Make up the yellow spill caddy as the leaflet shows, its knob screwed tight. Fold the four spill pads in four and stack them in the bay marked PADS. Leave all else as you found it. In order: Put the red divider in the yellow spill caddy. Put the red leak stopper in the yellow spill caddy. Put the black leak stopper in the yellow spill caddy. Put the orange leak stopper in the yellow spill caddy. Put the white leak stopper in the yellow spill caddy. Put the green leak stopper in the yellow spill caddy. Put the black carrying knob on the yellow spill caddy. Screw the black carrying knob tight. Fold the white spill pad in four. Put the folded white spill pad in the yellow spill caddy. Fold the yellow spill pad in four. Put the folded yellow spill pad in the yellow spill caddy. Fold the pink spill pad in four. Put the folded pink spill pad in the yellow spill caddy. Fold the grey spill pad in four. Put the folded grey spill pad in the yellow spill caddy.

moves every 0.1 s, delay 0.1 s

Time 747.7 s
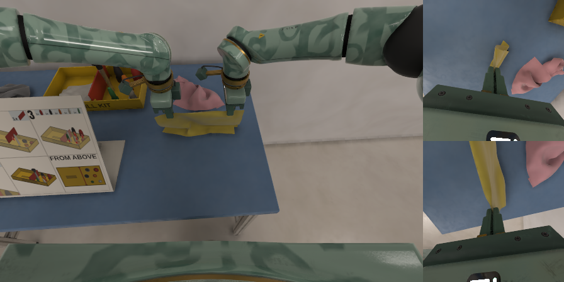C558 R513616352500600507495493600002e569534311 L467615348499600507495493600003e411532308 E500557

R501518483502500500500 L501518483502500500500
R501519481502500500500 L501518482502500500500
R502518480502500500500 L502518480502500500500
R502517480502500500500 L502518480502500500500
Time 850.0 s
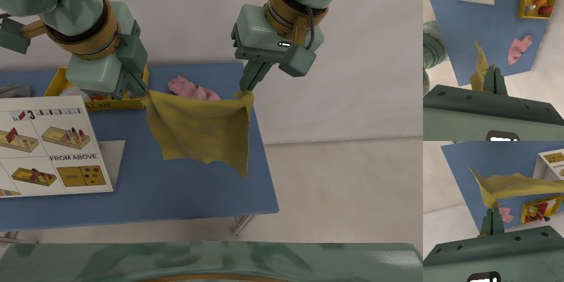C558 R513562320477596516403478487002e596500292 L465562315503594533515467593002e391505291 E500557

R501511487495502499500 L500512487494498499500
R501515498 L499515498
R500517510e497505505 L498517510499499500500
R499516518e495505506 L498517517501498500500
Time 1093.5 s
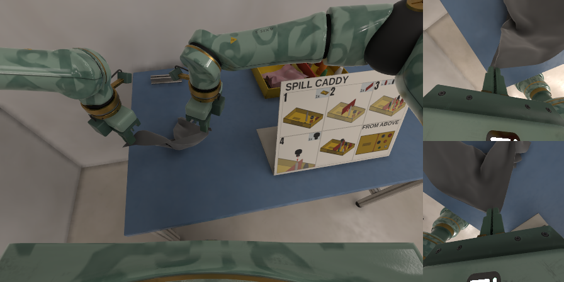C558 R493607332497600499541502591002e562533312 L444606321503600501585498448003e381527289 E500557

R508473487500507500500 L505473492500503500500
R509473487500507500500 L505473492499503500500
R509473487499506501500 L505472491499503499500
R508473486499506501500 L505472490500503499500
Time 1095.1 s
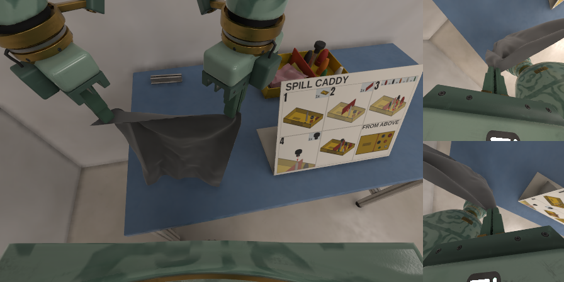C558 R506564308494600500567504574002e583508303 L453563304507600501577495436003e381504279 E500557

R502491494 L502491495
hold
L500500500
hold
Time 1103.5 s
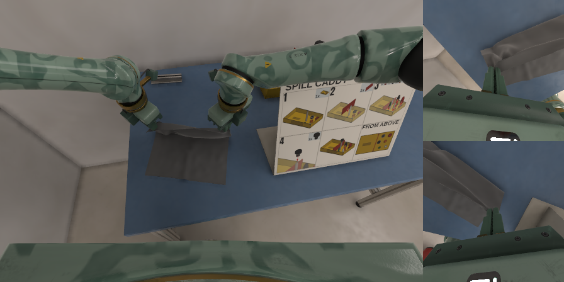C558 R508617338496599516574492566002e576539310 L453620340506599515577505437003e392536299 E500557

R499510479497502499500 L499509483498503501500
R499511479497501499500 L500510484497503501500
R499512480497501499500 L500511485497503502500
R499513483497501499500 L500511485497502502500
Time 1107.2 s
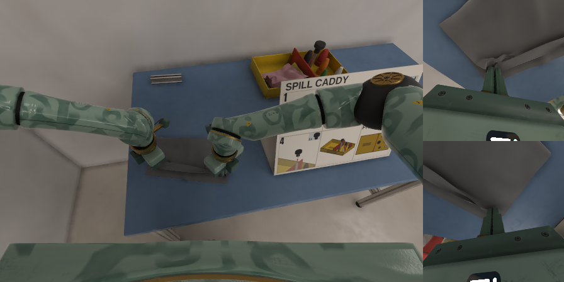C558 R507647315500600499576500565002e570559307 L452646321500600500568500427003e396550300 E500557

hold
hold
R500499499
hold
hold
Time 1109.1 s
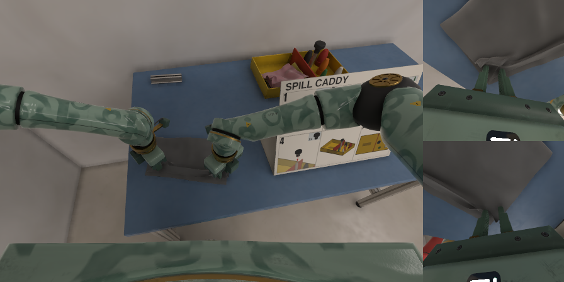C558 R507647315500600499576500565022e570559307 L452646321500600500568500427023e396550300 E500557

R500500500
hold
hold
hold
hold
hold
hold
hold
hold
hold
hold
hold
R500501499
hold
R500500500
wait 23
R500496499 L500496500
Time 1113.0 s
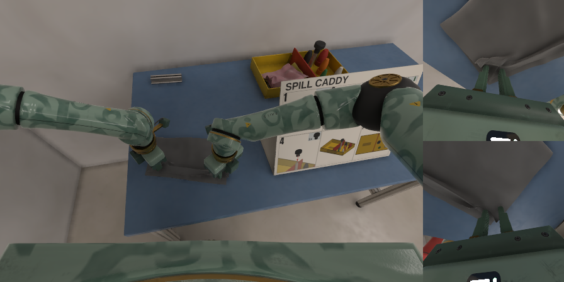C558 R506648316500600499576500565022e570559307 L452646321500600500568500427023e396550300 E500557

R500492499 L500491500
R500488500 L500487500
R501485500 L500485499
R501484499 L500485499
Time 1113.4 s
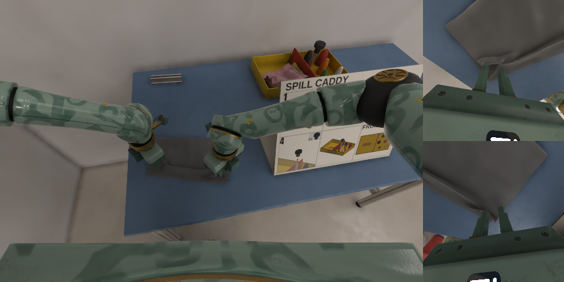C558 R507644316500600500576500565022e571557308 L452642321500600500568500427023e395548300 E500557

R500486499 L500487499
R500492500 L500492500
hold
hold
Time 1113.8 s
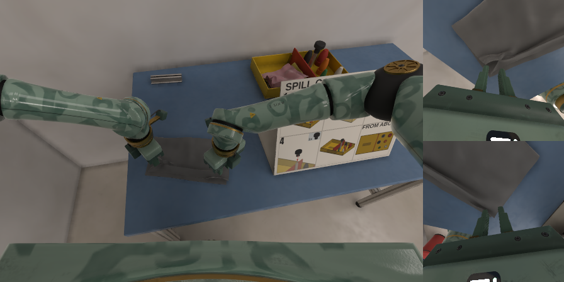C558 R507639315500600499576500565022e572554308 L452637321500600500568500427023e394545300 E500557

hold
R498497495500504500518 L503498506500497499517
R496494491501508500500 L505496513500495499500
R494493489501510500500 L506495516500493499500
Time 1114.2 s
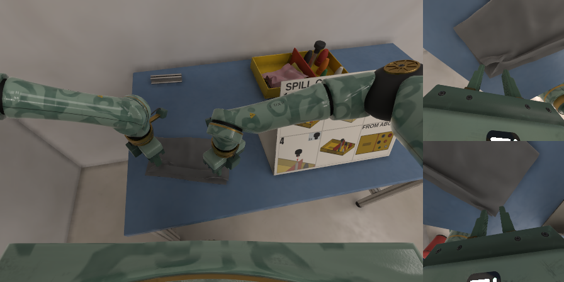C558 R506638314500600500579500562039e572554308 L453637323500600500570499429040e394545300 E500557

R492493488500510500500 L508495517499492499500
R490494488500511500500 L510496518499492498500
R488494488500512500500 L512496519499491498500
R486495489500512500500 L513497518498490499500
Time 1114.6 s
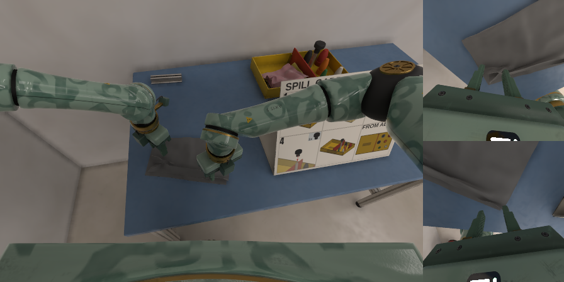C558 R502636309500600500588500548040e570555308 L457635331503600498578497438040e398545302 E500557

R485496490500512499500 L514497517498490499500
R484497492500513500500 L516498516498489499500
R482498494500513500500 L517499515497488500500
R482500495500513500500 L519500513497488500500
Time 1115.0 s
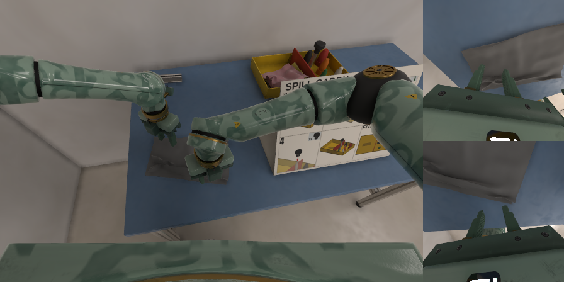C558 R495634306500600500595500530040e565557309 L464634338504600495587494452040e406546306 E500557

R481502497500512500500 L519501510497488501500
R481502500500512500500 L518502507496488501500
R482503502501512500500 L517503505496489502500e524502506
R483505504501511500500 L516504504497489503500e525502506
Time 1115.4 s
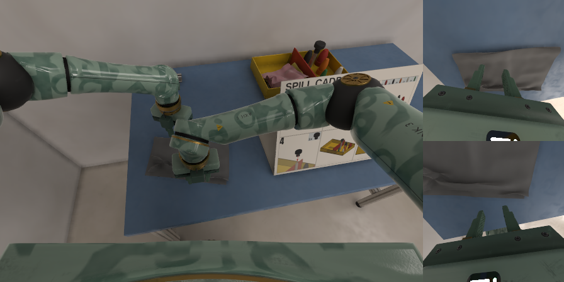C558 R487635305501600500599500512040e557560308 L472635342504599490595493469040e416548309 E500557

R484505505500510500500 L516505502497489503500e523503504
R486506506500509500500 L514506500497489503500
R487506507501509501500 L512505499497490504500
R489506507501508501500 L510505498498491504500
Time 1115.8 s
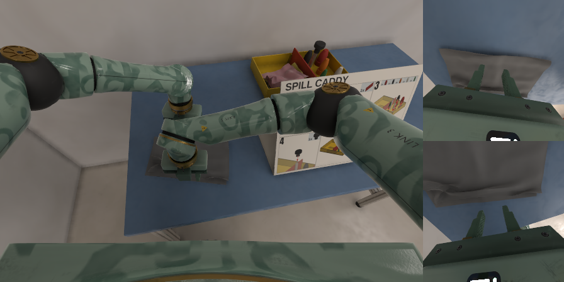C558 R480638308501600500600499496040e550563307 L478637343501599485599497485040e426549311 E500557

R492505506500507500500 L509505498499492503500
R495503504 L505503499499495502500
R498501501
hold
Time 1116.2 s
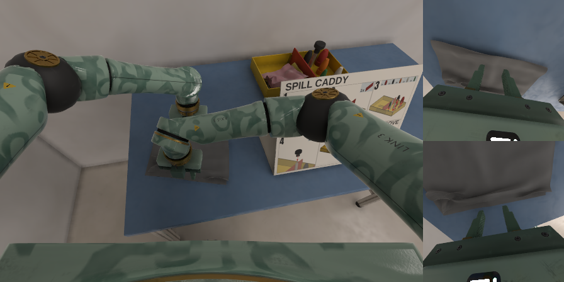C558 R477640310501600500599499488040e547565305 L481639343499598483600501495040e432551311 E500557

L500499499
R500501500 L500500500
R499507500500502500500 L500507501
R499513500500503500500 L500513501
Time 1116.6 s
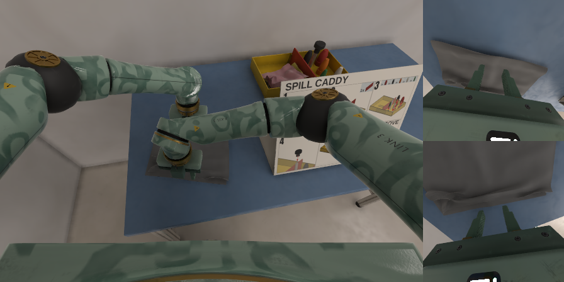C558 R477640310500600500599500488040e547565305 L481639343499599483600501495040e433551311 E500557

R499515500500503500500 L500515501
R499514500501503500500 L500515501
R499509500 L500509501
hold
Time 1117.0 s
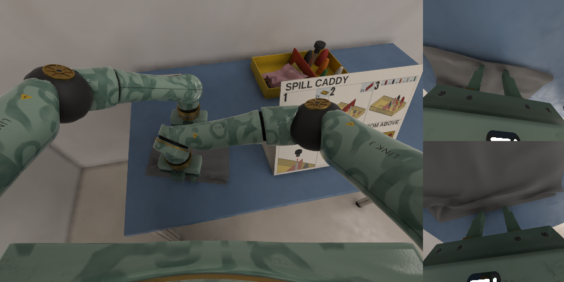C558 R477647310501600500599499483040e545569303 L481646344499598483600500495040e435556310 E500557

hold
hold
R501500500 L500500499
R501501500 L500502499
R500502499 L500503499
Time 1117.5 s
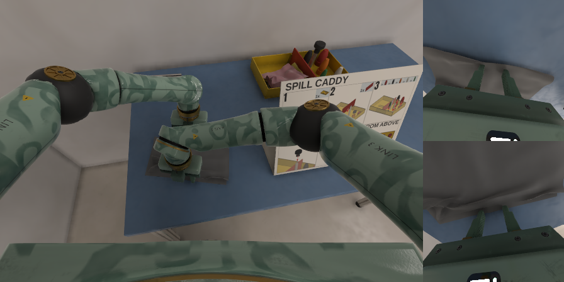C558 R477647310501600501599500483040e545570303 L481646344499599483600500495040e435557310 E500557

R500502499 L500503499
R500502499
R500502500 L500502499
R500502500
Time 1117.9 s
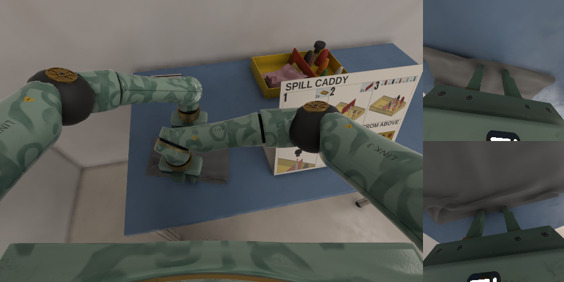C558 R477648310501600501599500483040e545570303 L481647344499599483600500495040e435557310 E500557

R500502500
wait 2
R500502500499500500490 L500503499500500500490
R500502500499500500490 L500503499500500500490
R501502500500501500490 L499502499499500500490
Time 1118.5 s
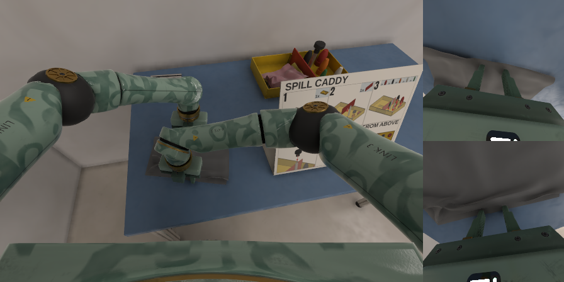C558 R476648311500600500599500483029e545570303 L482647344499599483600500495030e435558310 E500557

R501502500500501500490 L499502499499500501490
R501502500500500499490 L500503499500500501490
R501502500500500499490 L500503499500500500490
R500502499500500500495 L499502499500500500495
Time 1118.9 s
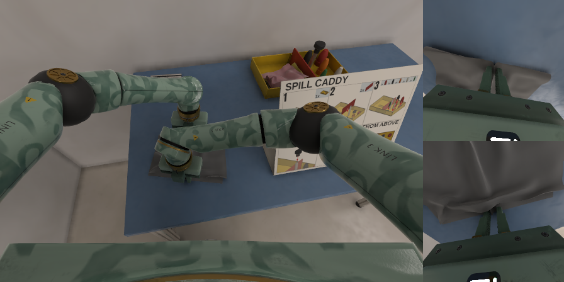C558 R477648311500600501599500483010e545570303 L482647344499599483600500495010e436558310 E500557

R501502499500500500495 L499502499500500500495
R501502500499500500495 L500503499
R501502500
hold
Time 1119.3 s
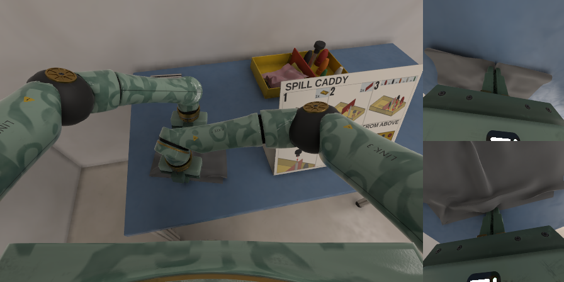C558 R476648310500600500599500483003e545570303 L481647344499599484600500495004e435558310 E500557

L500502499
hold
hold
L500503499
hold
hold
hold
L500502499
R501503500
hold
R501502500 L500503499
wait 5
L500502499
hold
hold
L500503499
hold
R501503500
hold
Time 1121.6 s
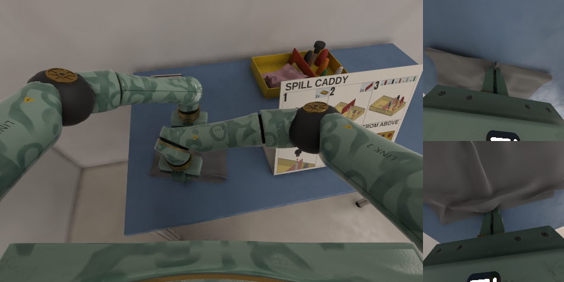C558 R476648310500600500599500483003e545570303 L481647344499599483600500495004e435558310 E500557

R501502500
hold
L500502499
hold
hold
L500503499
hold
R501503500
hold
R501502500
hold
L500502499
hold
hold
L500503499
R501503500
hold
R501502500
hold
hold
L500502499
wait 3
R501499500500499500500 L499499499
R501495500 L499495499499500500500
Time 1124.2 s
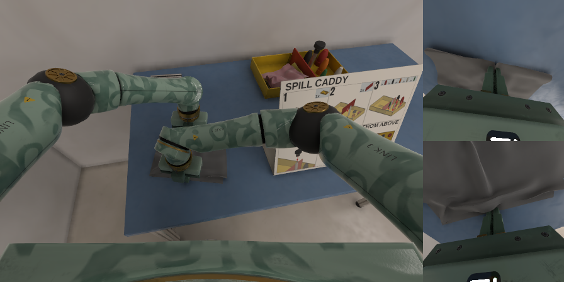C558 R477648310500600500599500483003e545570303 L481647344499599483600500495004e435558310 E500557

R501491499500498499500 L500492499
R501488499500498499500 L500489499500501500500
R500487499500498500500 L500488500
R500487500500497500500 L500488500
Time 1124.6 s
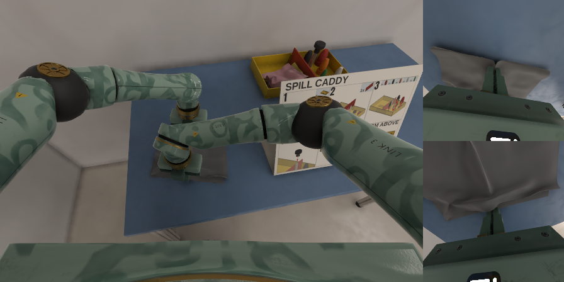C558 R477644310501600500599499486003e546568304 L481643344499599483600500494004e434556310 E500557

R501487500500497500500 L500488499499501500500
R500487500500498500500 L499488500
R500489499500498500500 L500490500
R500491499 L500492500500501500500
